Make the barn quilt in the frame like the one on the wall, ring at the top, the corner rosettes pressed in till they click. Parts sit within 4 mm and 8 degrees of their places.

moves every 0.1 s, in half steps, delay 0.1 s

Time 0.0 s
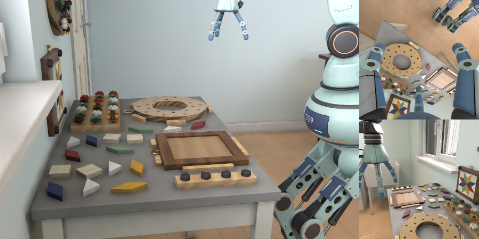C519 R544541611499600500528500404142t500418647i571541647m429541647e622450584

hold
R500506500
R500520500e500518500
R500536500e498536499
R502546501e498544499
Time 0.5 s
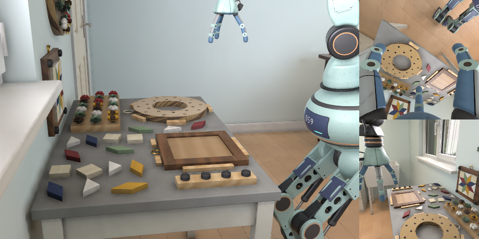C519 R544546611500600500528500404142t500418647i571541647m429541647e622454584

R500546500e498540499
R498544499e498540499
R500530500e503540497
R502512501e504524498
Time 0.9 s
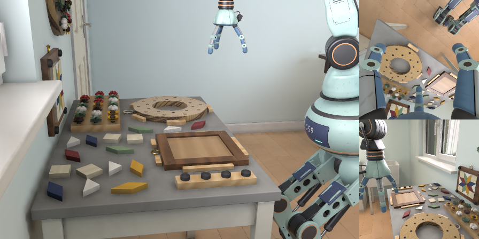C519 R544554611500600500528500404142t500418647i571541647m429541647e622463584

hold
hold
R498502499
hold
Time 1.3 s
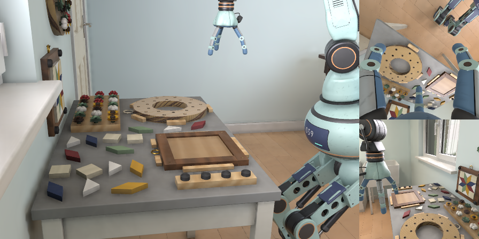C519 R544555611499600500528500404142t500418647i571541647m429541647e622463584

hold
B503503500
B509508500
B517514500
B523519500
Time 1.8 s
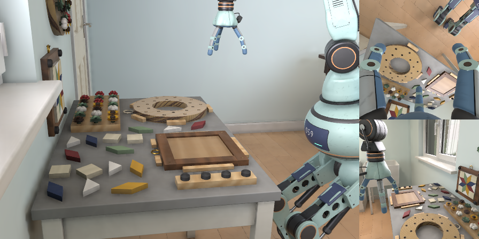C519 R542554608499600500528500404142t500418647i571541647m429541647e619463580

B529524500
B533528500
B537531500
B540534500
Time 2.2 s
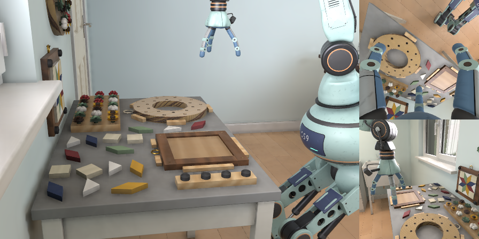C519 R533555594499600500528500404142t500418647i571541647m429541647e609463564

B541535500
B542535500
B542535500
B540533500
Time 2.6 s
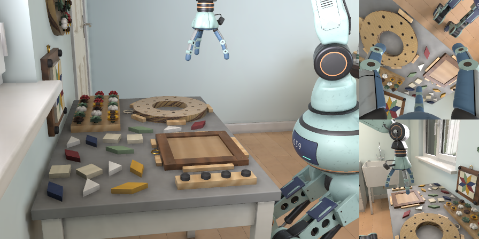C519 R519555574499600500528500404142t500418647i571541647m429541647e595463544

B538532500
B534529500
B530525500
B524520500
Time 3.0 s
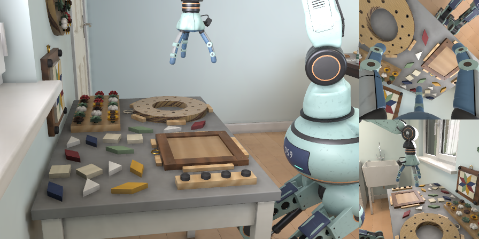C519 R508555558499600500528501404142t500418647i571541647m429541647e586463531

B518515500
B512510500
B505505500
hold
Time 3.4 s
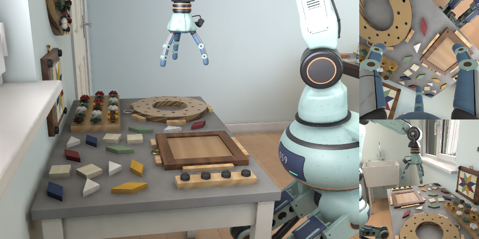C519 R501555548500600501528501404142t500418647i571541647m429541647e580463521

hold
hold
hold
hold
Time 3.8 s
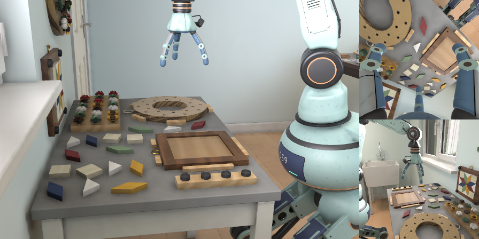C519 R502555549499600500528500404142t500418647i571541647m429541647e580463522

hold
R491504495500510500500t500509500i492495500m508495500
R481510491500520500500t500512500i490494500m510494500
R472514486500522500500t500511500i490495500m510495500
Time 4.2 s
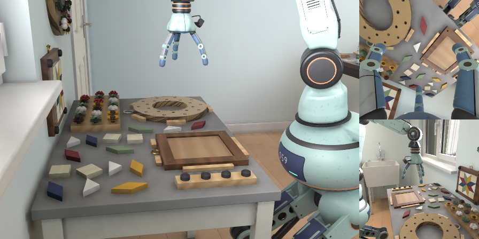C519 R501555548499600500523500403138t500423647i567538647m433538647e578464522

R463518481500522500500t500508499i491495499m509495499
R456522477500522500500t500506500i491495500m509495500
R452526476500524500500t500505500i491494500m509494500
R449528476500524500500t500506500i490494500m510494500
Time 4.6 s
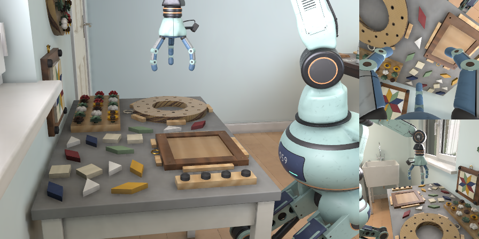C519 R492559544500600500506500400112t500434647i555532647m445532647e570467523

R447528475499522502500t500507500i490494500m510494500
R449530474499522502500t500508500i490495500m510495500
R450532475500522500500t500508500i490494500m510494500
R450534475500522500500t500508500i491495500m509495500
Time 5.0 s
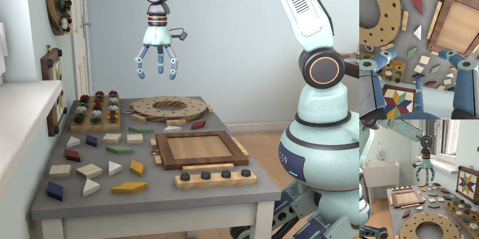C519 R481566538500600500489500401090t500442647i544525647m456525647e559473524

R450536475499522502500t500508500i496497500m504497500
R452536476500522503500t500509500i497498500m503498500
R453536478502524501500t500510500
R454540476500524500500t500505499i490495498m510495498
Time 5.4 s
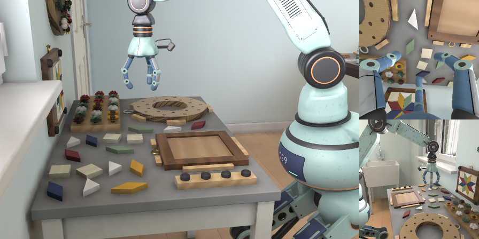C519 R470574533500600500472500404074t500452647i538521647m462521647e549480523

R456542477499522502500t500504500i499500500m501500500
R456542480499522502500t500507499i492495498m508495498
R459544480500522500500t500502501i504502501m496502501
R459548480500522500500
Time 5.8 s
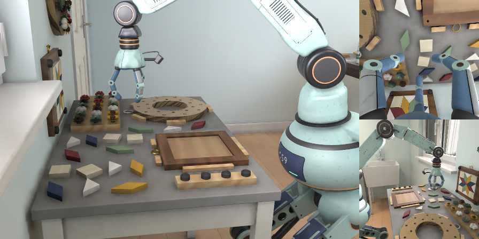C519 R461583528500600500455500410060t500460646i532518646m468518646e539489522

R463550481500524503500i505503501m495503501
R469550484500524503500t500499500
R472548486500522500500
R478544489500522500500
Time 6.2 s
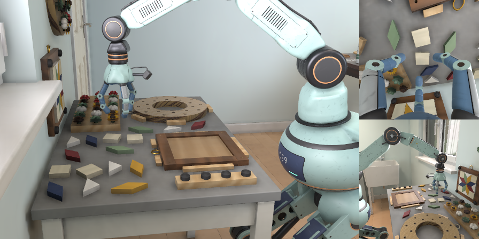C519 R453594524500600500440500420067t500458647i536521647m464521647e532498521

R484538491500522500500
R490530494499522502500
R493522496499522502500
R496512499
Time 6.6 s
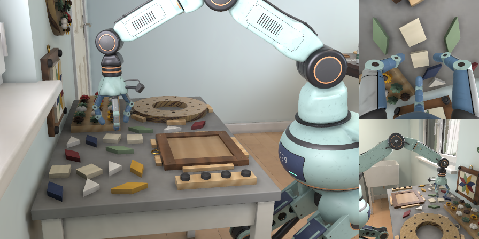C519 R450601522500600500428500431068t500458647i536521647m464521647e528503521

R497504500502504501500
hold
R501498498500500500500
R500500500
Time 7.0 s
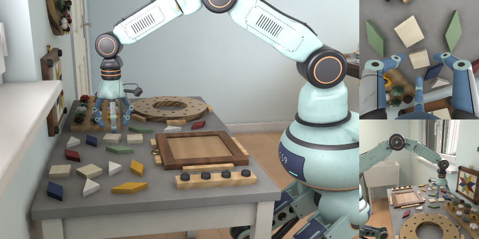C519 R449602522500600500425500434068t500458647i536521647m464521647e528503520

R499508502
R497516503
R497518503
R497520503500498500500
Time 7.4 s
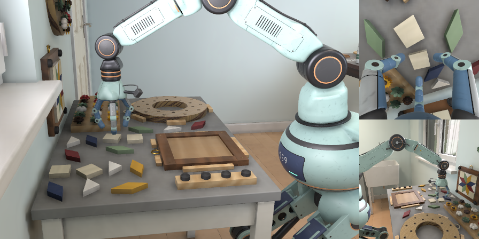C519 R449605523500600500425500434068t500458647i536521647m464521647e527505521

R496520502
R496520502
R499524502
R500528500
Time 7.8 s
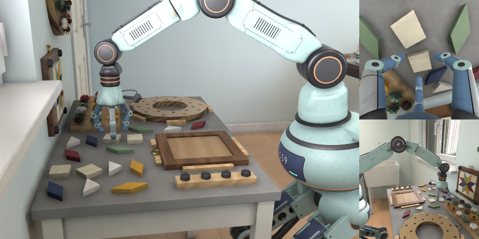C519 R448609523500600500425500433068t500458647i536521647m464521647e525508521

R500520500
hold
hold
Rt500506500i495497500m505497500
Ri491495500m509495500
